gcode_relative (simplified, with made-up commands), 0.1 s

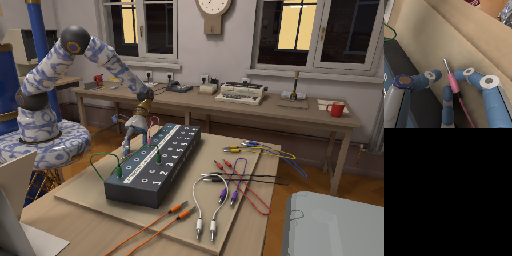R 462 98 32, 17 -65 -74, -19 72 -67, 25, tips 0 -21 146, 18 10 146, -17 10 146. Base. Camera 1095 -556 478, -45 82 -36, 87 49 1

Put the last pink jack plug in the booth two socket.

G91 G1 X0.5 Y0.8 Z-0.8 A0.0 B0.0 C0.0 S24.9
